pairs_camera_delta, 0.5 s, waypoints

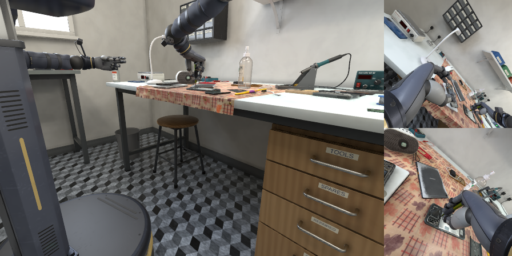R 16 -239 928, 11 91 40, 74 -35 58, 2, tips 15 38 124, 24 57 126, 6 53 125, -10 43 55, -22 41 51. L -383 -367 1048, 97 7 -23, -24 28 -93, 35, tips 15 -22 124, 24 -72 125, 6 -72 125, -10 -40 66, -22 -39 59. Base. Camera 856, 0 -96 -29

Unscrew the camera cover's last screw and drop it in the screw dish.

R: position x=+1 y=+10 z=+0 rotation rx=-0.7 ry=-19.1 rz=-5.6 grip=-2 thumb thumb_x=+3 thumb_y=+13 thumb_z=-5 index index_x=-3 index_y=-13 index_z=-5 middle middle_x=+0 middle_y=-3 middle_z=-1 ring ring_x=+0 ring_y=+0 ring_z=+0 little little_x=+0 little_y=+0 little_z=+0 | L: position x=+1 y=+0 z=+1 rotation rx=-0.1 ry=+0.0 rz=+0.1 grip=-1 thumb thumb_x=+0 thumb_y=+0 thumb_z=+0 index index_x=+0 index_y=+0 index_z=+0 middle middle_x=+0 middle_y=+0 middle_z=+0 ring ring_x=+0 ring_y=+0 ring_z=+0 little little_x=+0 little_y=+0 little_z=-1 | base forward=+0 left=+0 turn_left=+0.0
